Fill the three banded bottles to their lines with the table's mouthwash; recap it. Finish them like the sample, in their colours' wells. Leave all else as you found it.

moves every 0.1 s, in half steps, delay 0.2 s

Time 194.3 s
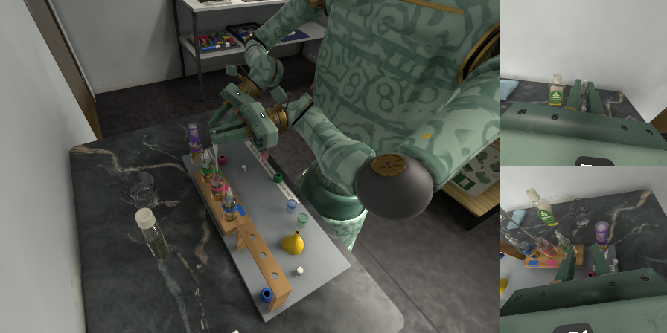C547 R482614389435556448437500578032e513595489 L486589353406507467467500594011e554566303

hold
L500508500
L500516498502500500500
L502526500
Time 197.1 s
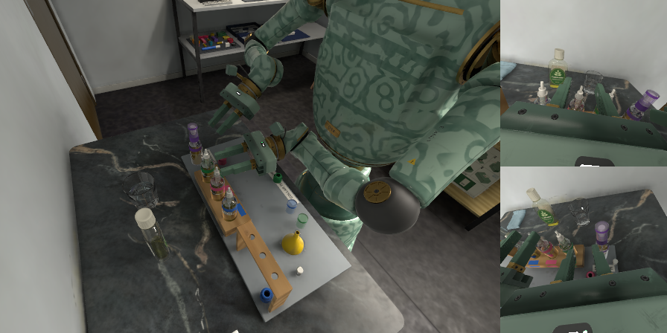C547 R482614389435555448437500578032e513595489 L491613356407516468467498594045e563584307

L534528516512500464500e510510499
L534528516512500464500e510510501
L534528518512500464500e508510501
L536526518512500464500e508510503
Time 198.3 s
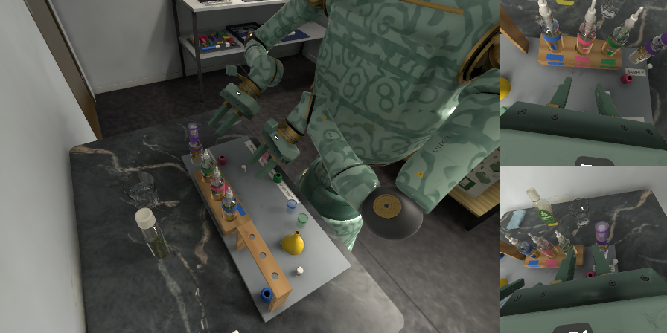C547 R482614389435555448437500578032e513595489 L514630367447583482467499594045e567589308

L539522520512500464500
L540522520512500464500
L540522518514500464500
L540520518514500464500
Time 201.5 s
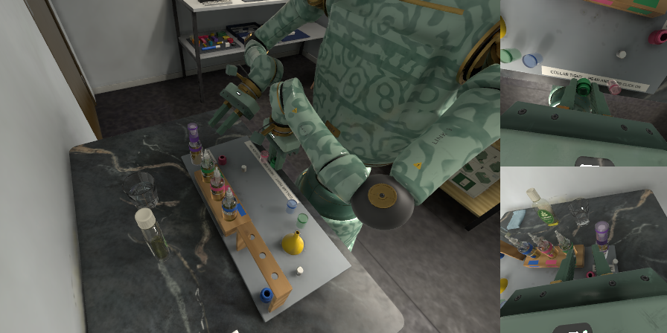C547 R482614389435555448437500578032e513595489 L526627374500600501451499587026e557578309

R504516481498500504500 L424444491500470500500e463448514
R506532465494500505500 L410466488500468500500e471466526
R508548447493500507500 L404484487500468500500e474482537
R509558437493500509500 L402496487500468502500
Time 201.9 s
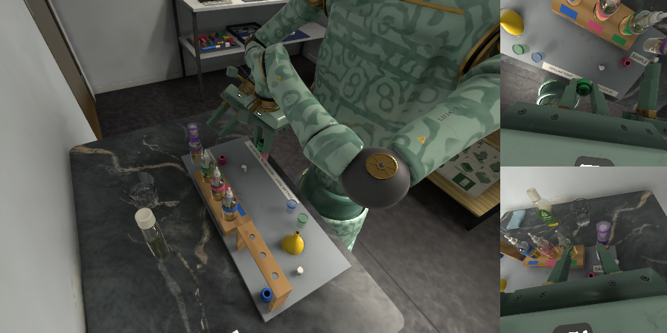C547 R482616386434554448437499578054e515598485 L512612373500600501432500573026e549567312

R496560434493500509500 L400502487500470502500
R481556438495500507500e500520446 L402500487500470502500
R472542453e489506455 L418500489498476504500
R472526469e486500469 L441502493498476504500
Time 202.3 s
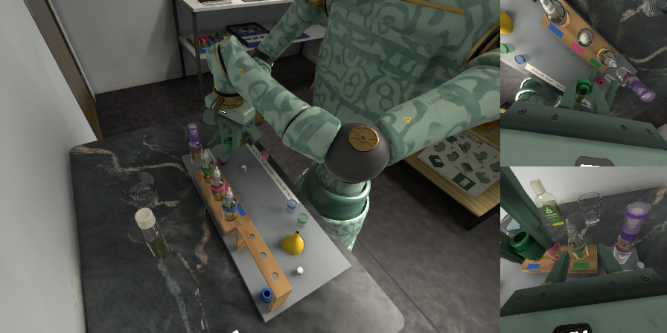C547 R482628373431547445438499578054e518605474 L490611370501600501416501555026e543563324

R480514482 L469502495498450502500
R491506491 L490502497498426502500
L500500500500446502500
hold
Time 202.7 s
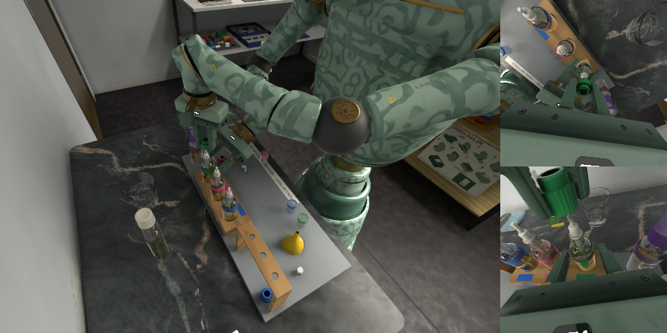C547 R476634367430546445438499578054e516605469 L479611369500600500403500526026e540560330

hold
R500500502500500500475 L500500500500500500500
hold
hold
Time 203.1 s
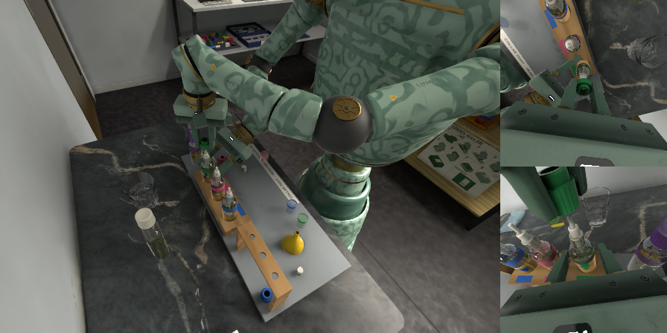C547 R476634366430546445438500578054e516605469 L479611369499600501401499510026e541560329

hold
hold
R500500500500500500492
hold
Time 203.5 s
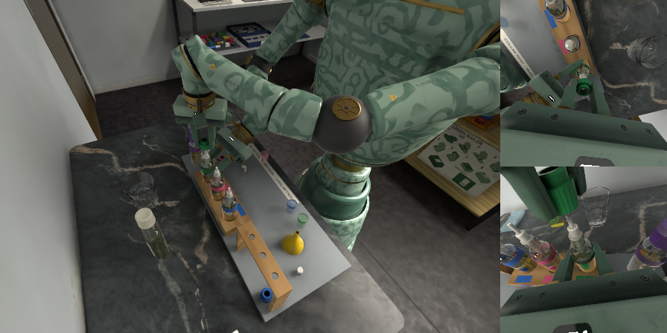C547 R476634367430546445438500578036e516605469 L479611369499600501401499510026e541560329

hold
hold
hold
hold
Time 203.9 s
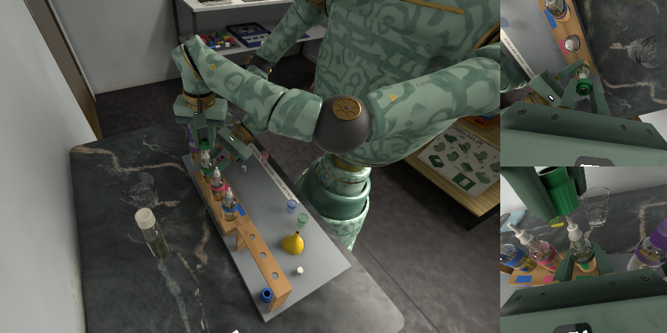C547 R476634367430546445438500578036e516605469 L479611369499600501401499510026e541560329

hold
hold
hold
hold
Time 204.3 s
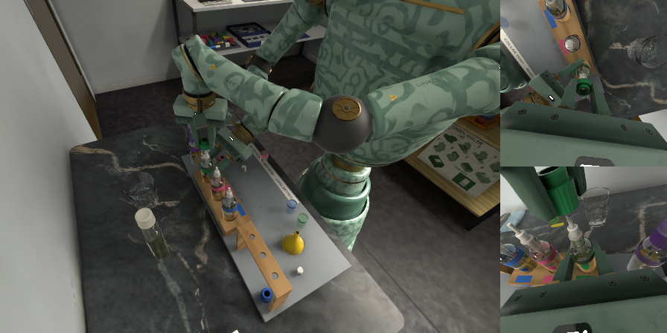C547 R476634367430546445438500578036e516605469 L479611369499600501401499510026e541560329

hold
L500508500
L500516498
L500524498
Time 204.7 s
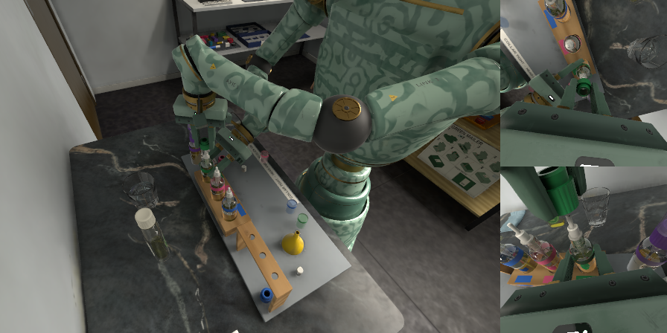C547 R476634367430546445438500578036e516605469 L479611369499600501401499510026e541560329

L500530498
L500534500
L502532502
L502526502
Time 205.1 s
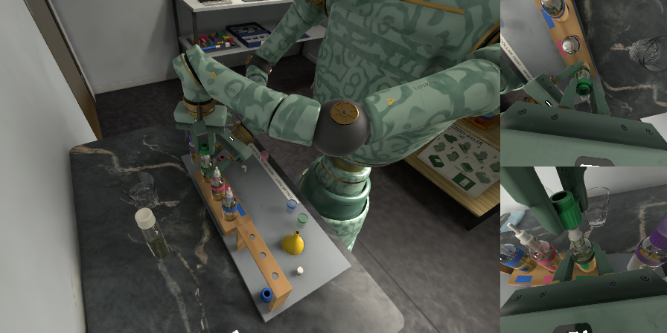C547 R476634367430546445438499578036e516605469 L479617369500600501401500510026e541564330

L500520500
L500510500
hold
hold
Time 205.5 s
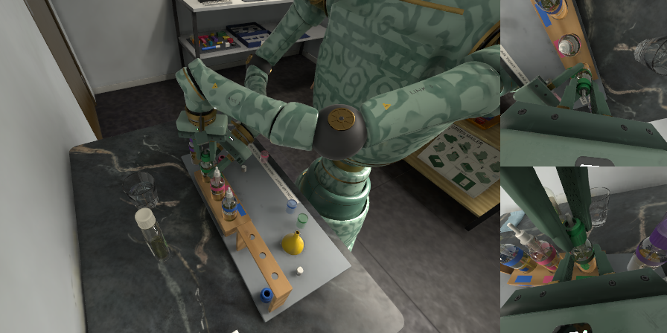C547 R476634367430546445438500578036e516605469 L479622369500600501401500510026e542566331

L500502498
hold
hold
L502502500
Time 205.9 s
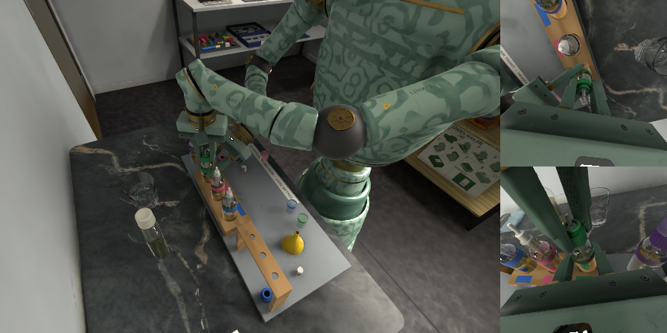C547 R476634367430546445438500578036e516605469 L479622369500600501401499510026e542566331

L502502500500506500500
L502502500500546500500
L502502500500588500500
L502502500500608500500
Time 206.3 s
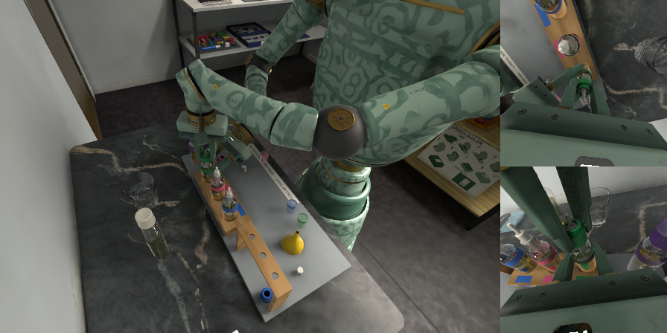C547 R476634367430546445438499578036e516605469 L479622369499600501401499516026e542566331

L502502500500612500500
L502502500498614498500
L502502500498614498500
L502502500500614498500
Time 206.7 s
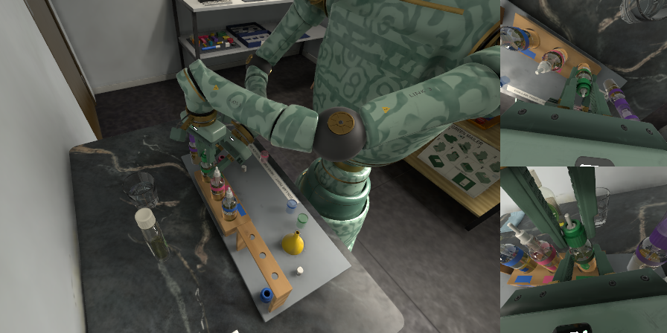C547 R476634367430546445438500578036e516605469 L479622369499600501442499581026e542568332

L502502498500614500500
L504502498498612500500
L502502498498612500500
L502502498498614498500
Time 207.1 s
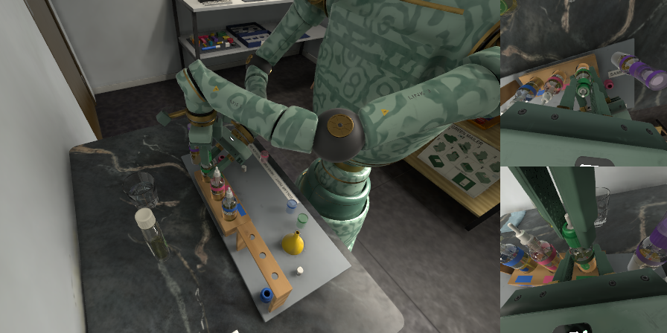C547 R476634366430546445438500578036e516605469 L479622369499600502521499598026e543569332

L502502498498614498500
L502502498498614500500
L502502498498614500500
L502504498496612500500
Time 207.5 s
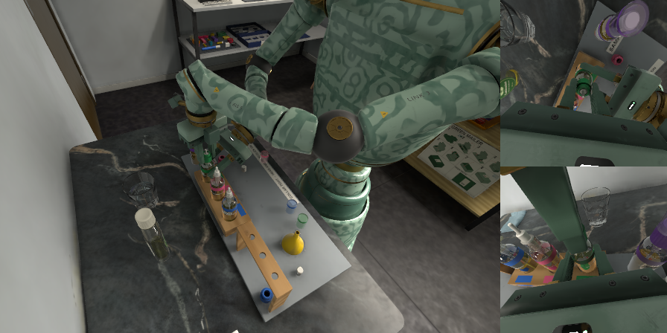C547 R476634366431546445438500578036e516605469 L479622369500600502587499550026e543570333

L502504498496612500500
L502502498498614500500
L502502498498614500500
L500502498498614502500
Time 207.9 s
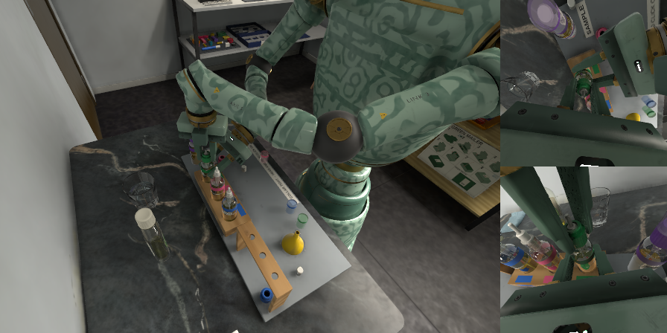C547 R476634366430546445438500578036e516605469 L479623370500600501595501469026e543571334

L500504498498614502500
L500504498498612500500
L500502498498612500500
L502502498500614502500
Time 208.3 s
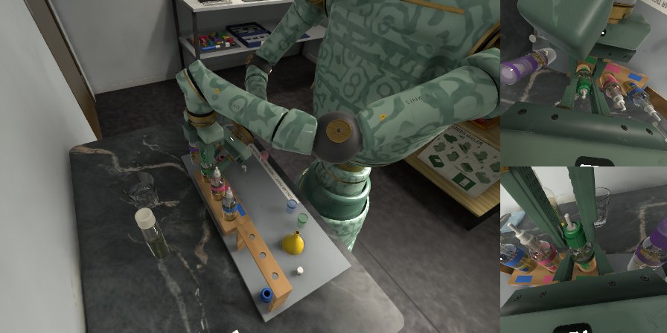C547 R476634366430546445438500578036e516605469 L479623369500600501540501409026e543571334

L502502498500614502500
L502504498500612500500
L500504500498606500500
L500502500498568500500
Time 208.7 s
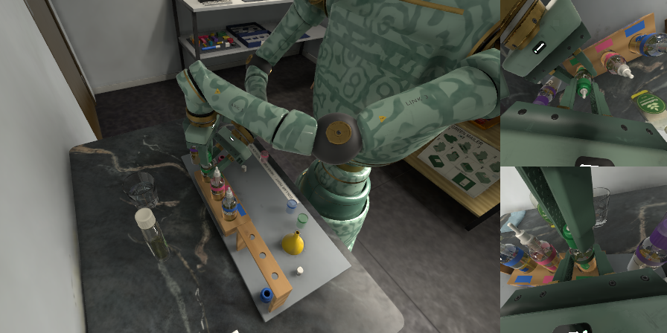C547 R476634366430546445438499578036e516605469 L479623369499600501459501409026e544572334

L502502500500518500513
L502502500500460500500
L500502500500414500500
L500498500500394500500
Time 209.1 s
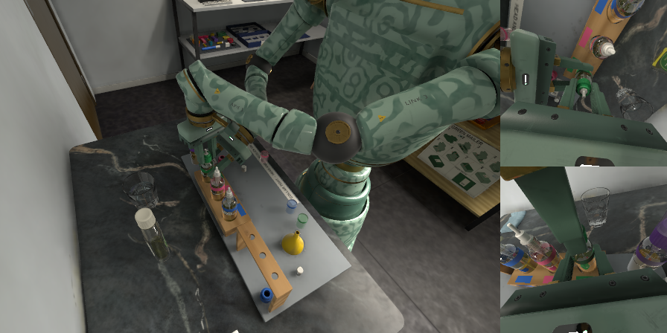C547 R476634367430546445438500578036e516605469 L480623369500600501431500428038e544572335

L500498500500390500500
L502498500500390500500
L502500500498390500500e497494494
L500500500498390500500
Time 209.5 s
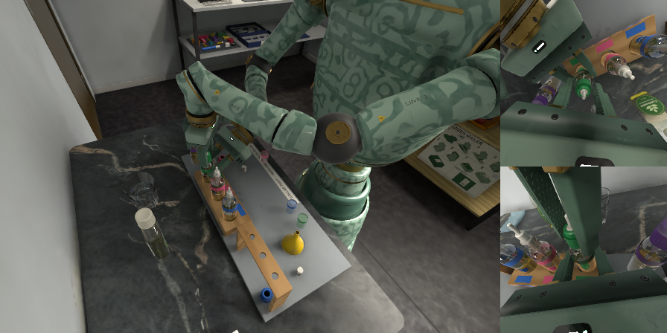C547 R476634367430546445438500578036e516605469 L479623369500600501502501400039e544572334

L500498500500390500500
L500498500500392500500
L500498500500392500500
L500498502500390500500
